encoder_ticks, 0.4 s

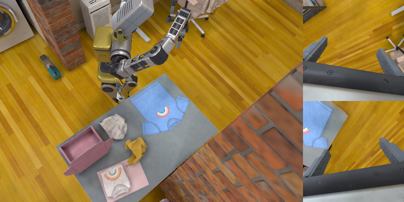R joints 134 6 -101 72 -47 98 -115, 403 14 371, 0 0 -100, 0 100 0, 110. L joints -15 124 32 100 125 -96 26, 374 351 322, 0 0 -100, 0 100 0, 110. Torso joints 427. Base. Camera 173 -983 1546, 6 42 -90, 100 4 8
3568,2120,897,2868,1511,3168,735,110,1880,3463,2415,3186,3473,950,2348,110,427,0,0,2048

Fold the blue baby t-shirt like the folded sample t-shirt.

3568,2120,897,2867,1510,3168,735,110,1879,3464,2416,3186,3474,951,2349,110,427,2,0,2027
